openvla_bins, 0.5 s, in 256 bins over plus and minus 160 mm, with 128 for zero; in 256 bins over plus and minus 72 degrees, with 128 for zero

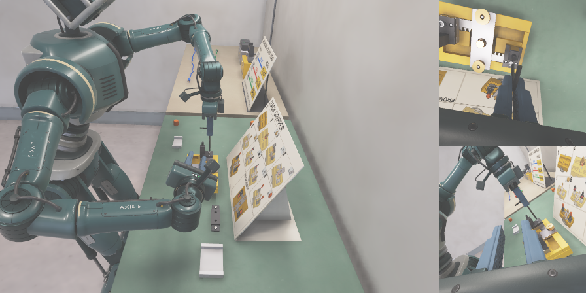R -60 32 839, 5 -50 87, 91 38 17, 24. L -34 -52 1090, -3 84 54, 3 -54 84, 4. Base. Camera 705, 5 -85 -53

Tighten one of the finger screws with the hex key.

128 128 128 128 128 128 57 128 130 130 128 134 132 0 128 128 128
